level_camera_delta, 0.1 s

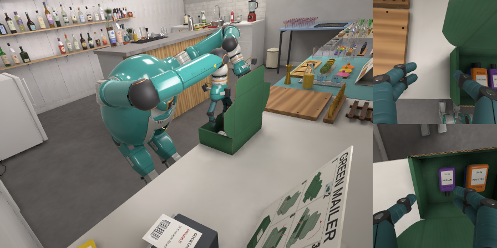R 90 409 785, -2 100 -2, 69 3 72, 67, tips 0 -43 146, 12 41 147, -12 41 147. L 265 381 981, 36 87 -34, -67 -1 -74, 65, tips 0 41 145, 12 -41 147, -12 -40 147. Base. Camera 1326, -5 47 88, 99 11 0

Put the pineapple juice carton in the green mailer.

R460499450498503502501t500500500i500501500m500501500 L500500500500500500501t500500500i500500500m500500500 B500500500
